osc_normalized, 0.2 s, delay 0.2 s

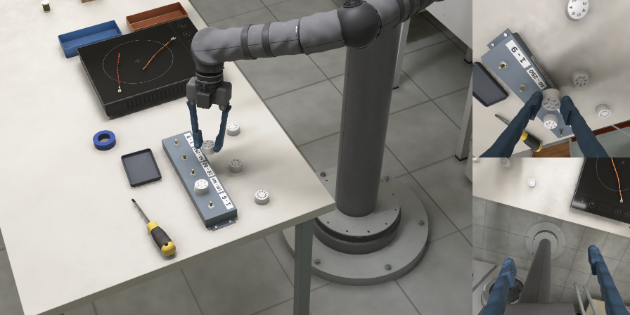R 327 -94 345, 0 0 -100, 11 -99 0, 124. L 660 43 87, 22 14 -97, -52 85 0, 32. Camera 1427 1086 1327, -45 -55 -71, -75 66 -4

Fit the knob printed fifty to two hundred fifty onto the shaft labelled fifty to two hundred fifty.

[0.000, 0.000, 0.000, 0.000, 0.000, 0.000, -1.00, 0.082, -0.090, -0.004, -0.001, -0.005, -0.387, 0.63]
